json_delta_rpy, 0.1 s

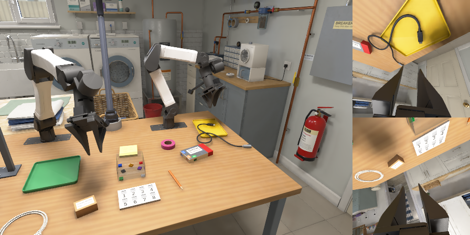R 485 -29 160, 72 6 -70, 10 98 19, 34. L 126 519 131, 49 27 -83, -53 85 -4, 38. Camera 1089 74 523, -88 23 -41, 25 97 1

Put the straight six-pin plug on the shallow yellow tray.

{"left": {"position": {"x": -0.7, "y": 0.4, "z": 2.1}, "rotation": {"roll": -0.3, "pitch": -0.1, "yaw": -0.1}}}
